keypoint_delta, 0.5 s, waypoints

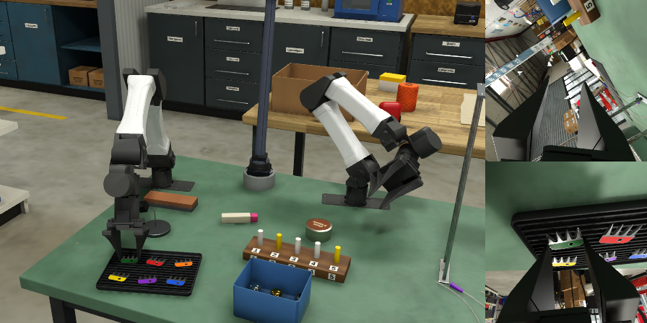R -260 721 1061, 1 89 -45, 100 0 3, 41. L 348 620 1175, -46 21 -86, 68 71 -19, 41. Camera 742, 1 40 91, 100 -1 0

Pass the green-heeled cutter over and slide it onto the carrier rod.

R504433502512496488503496496 L440443471426504547459523549
